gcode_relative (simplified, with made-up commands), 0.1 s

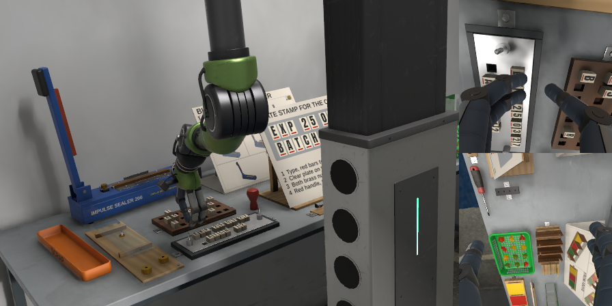R 528 -683 362, 0 0 -100, 100 0 0, 126, tips 0 -75 146, 12 74 147, -12 74 147. L 411 143 54, 0 0 -100, 100 0 0, 22, tips 0 20 146, 12 -19 147, -12 -19 147. Base. Camera -760 778 605, 80 -53 -28, -57 -82 -9

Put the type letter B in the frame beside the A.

T1 G91 G1 X0.5 Y-0.2 Z-0.2
T2 G91 G1 X13.9 Y2.1 Z-1.6 A0.0 B0.0 C0.0 S22.1
